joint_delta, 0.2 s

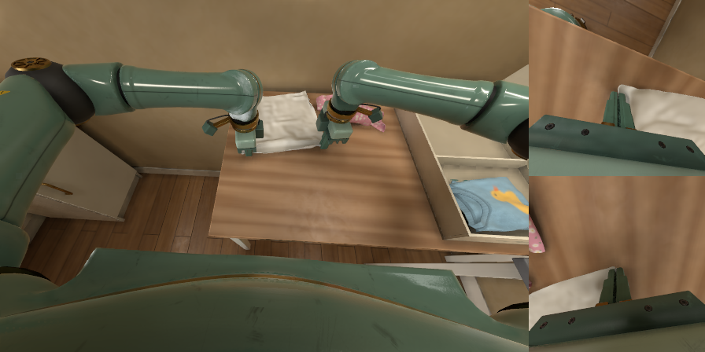R joints 90 36 -93 98 109 -98 -4, 510 -163 13, 0 0 -100, -99 -11 0, 2. L joints 92 24 -97 101 108 -98 27, 470 69 13, 1 0 -100, 99 14 1, 2. Torso joints 246. Base. Head 3 64. Camera 167 4 460, 45 3 -90, 6 -100 0

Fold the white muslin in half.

R497497500491498502493503 L497498501493499501494503 B500500500
